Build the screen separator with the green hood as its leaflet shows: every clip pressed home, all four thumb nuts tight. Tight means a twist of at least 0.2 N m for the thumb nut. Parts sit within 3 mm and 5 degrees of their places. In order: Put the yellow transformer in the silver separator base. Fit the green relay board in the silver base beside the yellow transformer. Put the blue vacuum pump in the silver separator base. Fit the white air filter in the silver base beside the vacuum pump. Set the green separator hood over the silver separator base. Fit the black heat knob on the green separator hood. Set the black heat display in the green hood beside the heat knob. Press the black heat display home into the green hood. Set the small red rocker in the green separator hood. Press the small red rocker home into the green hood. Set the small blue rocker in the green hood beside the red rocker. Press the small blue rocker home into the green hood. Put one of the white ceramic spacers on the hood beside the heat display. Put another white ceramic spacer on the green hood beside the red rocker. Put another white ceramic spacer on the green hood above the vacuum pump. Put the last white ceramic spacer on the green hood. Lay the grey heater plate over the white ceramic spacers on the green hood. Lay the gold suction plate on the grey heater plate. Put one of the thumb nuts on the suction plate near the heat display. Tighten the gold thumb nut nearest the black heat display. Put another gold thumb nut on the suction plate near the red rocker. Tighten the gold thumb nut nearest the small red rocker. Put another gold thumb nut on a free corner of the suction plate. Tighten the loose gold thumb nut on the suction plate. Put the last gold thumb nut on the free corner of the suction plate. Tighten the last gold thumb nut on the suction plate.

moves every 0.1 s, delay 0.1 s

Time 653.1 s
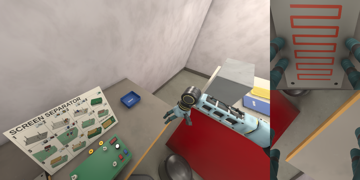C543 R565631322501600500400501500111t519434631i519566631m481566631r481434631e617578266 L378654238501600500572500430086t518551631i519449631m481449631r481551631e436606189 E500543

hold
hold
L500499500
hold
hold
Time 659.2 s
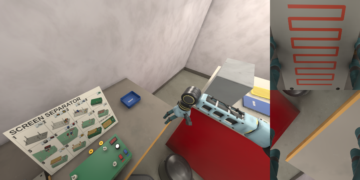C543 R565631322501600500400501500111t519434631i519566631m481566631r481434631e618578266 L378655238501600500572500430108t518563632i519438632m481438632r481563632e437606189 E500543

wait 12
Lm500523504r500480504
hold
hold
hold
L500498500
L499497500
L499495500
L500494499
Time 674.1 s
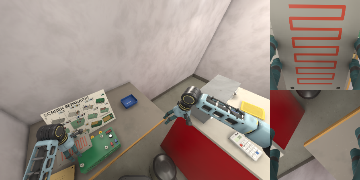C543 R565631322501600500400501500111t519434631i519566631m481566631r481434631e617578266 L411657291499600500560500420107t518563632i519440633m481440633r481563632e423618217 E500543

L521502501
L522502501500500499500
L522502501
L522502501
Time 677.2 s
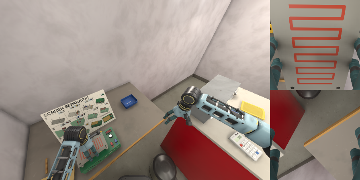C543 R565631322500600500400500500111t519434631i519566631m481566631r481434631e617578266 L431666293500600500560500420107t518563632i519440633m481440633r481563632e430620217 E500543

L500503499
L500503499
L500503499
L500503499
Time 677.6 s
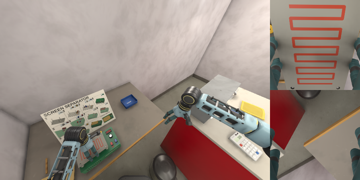C543 R565631322501600500400501500111t519434631i519566631m481566631r481434631e617578266 L431667293500600500560500420107t518563632i519440633m481440633r481563632e431620217 E500543

L500503499
L500503499
L500504499
hold
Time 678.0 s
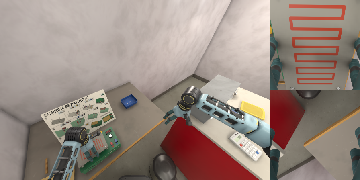C543 R565631322501600500400501500111t519434631i519566631m481566631r481434631e617578266 L431668293500600500560500420107t518563632i519440633m481440633r481563632e431620217 E500543

L500502499
hold
hold
hold
hold
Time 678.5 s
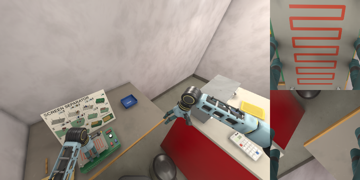C543 R565631322501600500400501500111t519434631i519566631m481566631r481434631e617578266 L431669293500600500560500420107t518563632i519440633m481440633r481563632e431620217 E500543

L499500499
L499502499
L499503499
L500504498
L500504498
L500504498
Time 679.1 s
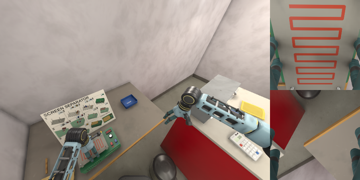C543 R565631322500600500400500500111t519434631i519566631m481566631r481434631e617578266 L431671293500600500560500420107t518563632i519440633m481440633r481563632e431620216 E500543

L500503499
L500503499
L499502500
L499502500
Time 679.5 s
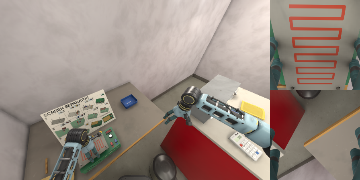C543 R565631322501600500400501500111t519434631i519566631m481566631r481434631e617578266 L431672293500600500560500420107t518563632i519440633m481440633r481563632e431620216 E500543

L499503499
L500499499t500474504i500538501m500538501r500464503
Lt500474503i500538500m500539499r500458502
hold
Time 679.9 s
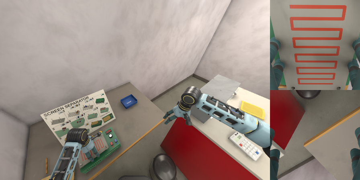C543 R565631322500600500400500500111t519434631i519566631m481566631r481434631e617578266 L431672293500600499560499420100t518560633i519444634m481444634r481560633e431620217 E500543

Li500538500
Li500539500
hold
L499500499t500484503i500526502m500526502r500474504
Lt500496501i500506501m500506501r500494501
Lt500502500i500498500m500498500r500502500
Lt500504500i500497500m500497500r500504499
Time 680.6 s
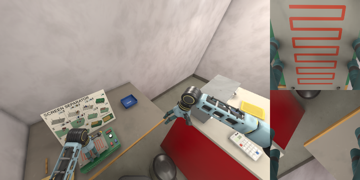C543 R565631322500600500400500500111t519434631i519566631m481566631r481434631e617578266 L431672293500600499560499420102t518561632i519442633m481443633r481561632e431620217 E500543

Lt500505499i500494499m500493499r500506498
Lt500507497i500491497m500491497r500507497
Lt500505497i500492496r500505497
Li500494497m500494497
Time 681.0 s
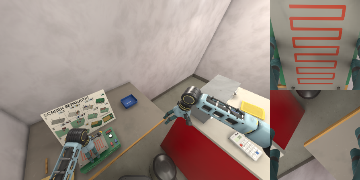C543 R565631322500600500400500500111t519434631i519566631m481566631r481434631e617578266 L431672293500600500560500420112t518568630i519435632m481435632r481567630e431620217 E500543

hold
Lt500501500i500498499r500501500
Lt500501500r500501500
hold
Lm500499500
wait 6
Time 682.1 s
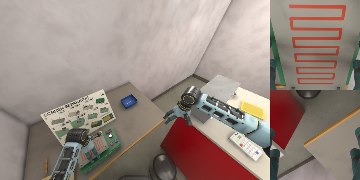C543 R565631322500600500400500500111t519434631i519566631m481566631r481434631e617578266 L430672293500600500560500420112t518570629i519431629m481430629r481570629e431620217 E500543

hold
L499500499
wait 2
L499497499
L499493499
L500487499
L500483499
L498478498
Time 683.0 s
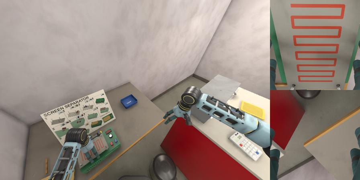C543 R565631322500600500400500500111t519434631i519566631m481566631r481434631e617578266 L430670293500600500560500420112t518570629i519431629m481430629r481570629e431620217 E500543

L495474497
L492473494
L490475491
L491483492
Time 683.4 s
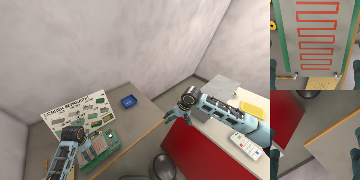C543 R565631322500600500400500500111t519434631i519566631m481566631r481434631e617578266 L429662292500600500560500420112t518570629i519431629m481430629r481570629e430620217 E500543

hold
hold
hold
L500499499
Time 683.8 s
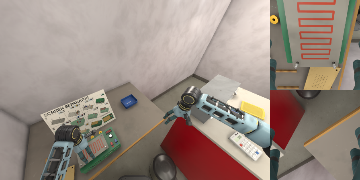C543 R565631322500600500400500500111t519434631i519566631m481566631r481434631e617578266 L427658290500600500560500420112t518570629i519431629m481430629r481570629e429620216 E500543

hold
hold
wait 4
L489500491500501500500
L479500483500503500500
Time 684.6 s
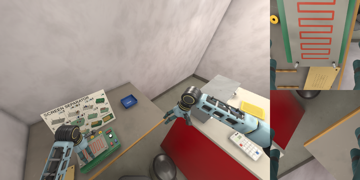C543 R565631322500600500400500500111t519434631i519566631m481566631r481434631e617578266 L427658290500600500560500420112t518570629i519431629m481430629r481570629e429620215 E500543

L471501476500504500500
L468501473500505500500
L467501472500505501500
L467501472500505501500
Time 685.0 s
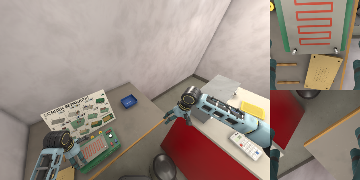C543 R565631322500600500400500500111t519434631i519566631m481566631r481434631e617578266 L419658283500600500557500418112t518570629i519431629m481430629r481570629e426617210 E500543

L467501473500504501500
L466501473500504500500
L466501473500505500500
L466501471500505500500
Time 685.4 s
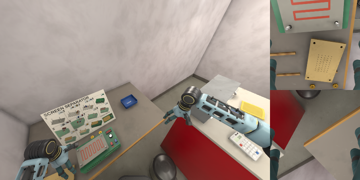C543 R565631322500600500400500500111t519434631i519566631m481566631r481434631e617578266 L406659274500600500552500414112t518570629i519431629m481430629r481570629e423611199 E500543

L469507471500505501500
L472514470500505501500
L474519470500506501500
L474522470500506500500
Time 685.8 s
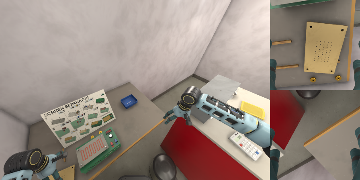C543 R565631322500600500400500500111t519434631i519566631m481566631r481434631e617578266 L397662265500600500546500411112t518570629i519431629m481430629r481570629e423606193 E500543

L474522471500506500500
L475523473500506501500
L481525479
L488529484
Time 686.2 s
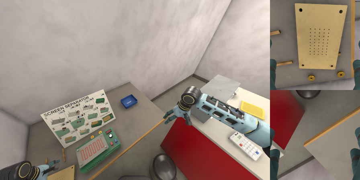C543 R565631322500600500400500500111t519434631i519566631m481566631r481434631e617578266 L389670256500600500541500409112t518570629i519431629m481430629r481570629e423602189 E500543

L492532490500501500500
L494532493
L496524496
hold
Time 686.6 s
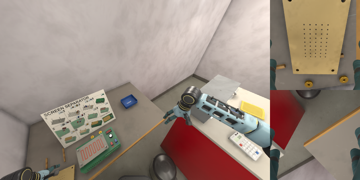C543 R565631322500600500400500500111t519434631i519566631m481566631r481434631e617578266 L387680254500600500540500408112t518570629i519431629m481430629r481570629e423603190 E500543

hold
hold
L500500499
hold
hold
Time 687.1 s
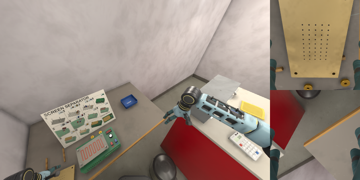C543 R565631322501600500400501500111t519434631i519566631m481566631r481434631e617578266 L387681254500600500540500408112t518570629i519431629m481430629r481570629e424604190 E500543

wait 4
L500501499
L500503499
L501505499
L501506499
L501507499
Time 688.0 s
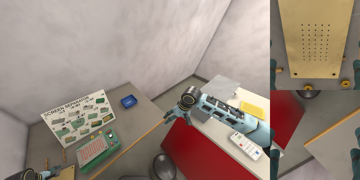C543 R565631322501600500400501500111t519434631i519566631m481566631r481434631e617578266 L387682253500600500540500408112t518570629i519431629m481430629r481570629e424604190 E500543

L501507498
L500507498
L500507499
L500507499
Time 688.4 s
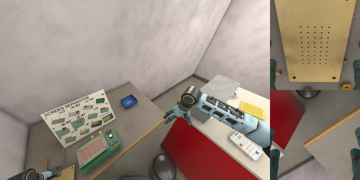C543 R565631322501600500400501500111t519434631i519566631m481566631r481434631e617578266 L387685253500600500540500408112t518570629i519431629m481430629r481570629e424605191 E500543

L500507499
L500507499
L500507499
L500507499
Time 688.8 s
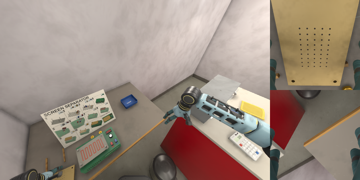C543 R565631322501600500400501500111t519434631i519566631m481566631r481434631e617578266 L387687253500600500540500408112t518570629i519431629m481430629r481570629e424605192 E500543

L500507499
L500507499
L500507500
L500506500
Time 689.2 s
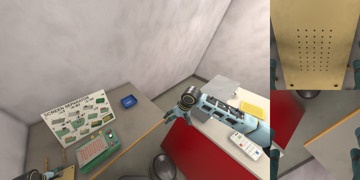C543 R565631322501600500400501500111t519434631i519566631m481566631r481434631e617578266 L387689253500600500540500408112t518570629i519431629m481430629r481570629e424606192 E500543

L500505500
L500505499
L500504499
L500503499
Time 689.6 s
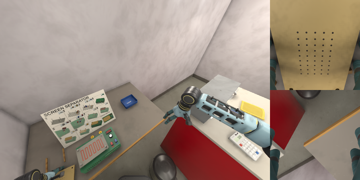C543 R565631322501600500400501500111t519434631i519566631m481566631r481434631e617578266 L387691253500600500540500408112t518570629i519431629m481430629r481570629e424607193 E500543

hold
hold
hold
Lt500494502i500505502m500508502r500495502
Lt500493502
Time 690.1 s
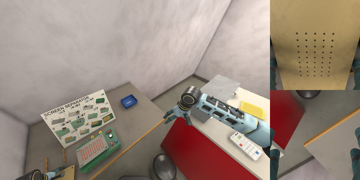C543 R565631322501600500400501500111t519434631i519566631m481566631r481434631e617578266 L387692253500600500540500408112t518570629i519431629m481430629r481570629e424607193 E500543

Lm500506502r500495502
Lt500494501i500506501
Lt500499500i500506500m500501500r500494500
Li500501500
Lr500496501
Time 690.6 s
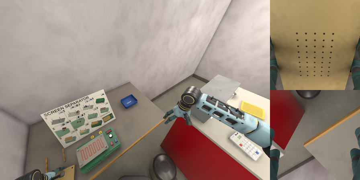C543 R565631322501600500400501500111t519434631i519566631m481566631r481434631e617578266 L387692253500600500540500408112t518564630i519435630m481434630r481564630e424607193 E500543

Lt500487503i500518505m500518505r500485505
Lt500475504i500538504m500537505r500466505
Lt500464503i500554500m500553501r500449501
hold
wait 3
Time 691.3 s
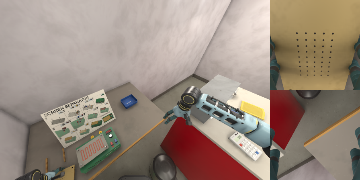C543 R565631322500600500400500500111t519434631i519566631m481566631r481434631e617578266 L387692253500600500540500408107t518561631i519438631m481437631r481561632e424607193 E500543

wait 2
L500500499
L500499499
L500497499
L500495499
L500493499
L500492499
L500492499
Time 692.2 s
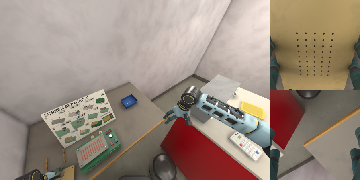C543 R565631322501600500400501500111t519434631i519566631m481566631r481434631e618578266 L387691253500600500540500408107t518561631i519438631m481437631r481561632e424606193 E500543

L500492500
L500492500
hold
hold
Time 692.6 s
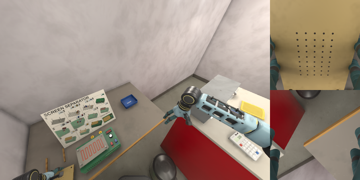C543 R565631322501600500400501500111t519434631i519566631m481566631r481434631e618578266 L387689253500600500540500408107t518561631i519438631m481437631r481561632e424606192 E500543

hold
hold
L501493499
L501488500
L502484500
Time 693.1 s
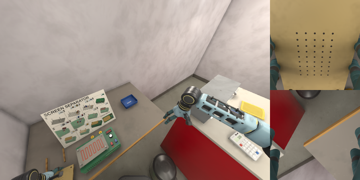C543 R565631322501600500400501500111t519434631i519566631m481566631r481434631e618578266 L387688253500600500540500408107t518561631i519438631m481437631r481561632e424605192 E500543

L502482500
L502481499
L501481500
L500481500
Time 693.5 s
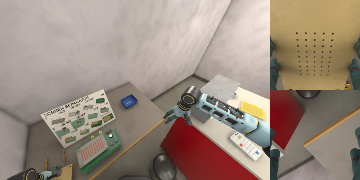C543 R565631322501600500400501500111t519434631i519566631m481566631r481434631e618578266 L387682254500600500540500408107t518561631i519438631m481437631r481561632e424604190 E500543

L500483501
L501487501
hold
hold
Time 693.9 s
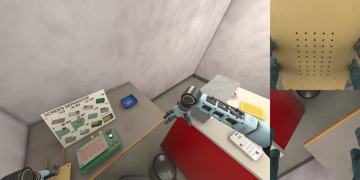C543 R565631322501600500400501500111t519434631i519566631m481566631r481434631e618578266 L388678254500600500540500408107t518561631i519438631m481437631r481561632e424603189 E500543

L500498499
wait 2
L501492501500499500500
L503486503
L504481505500498500500
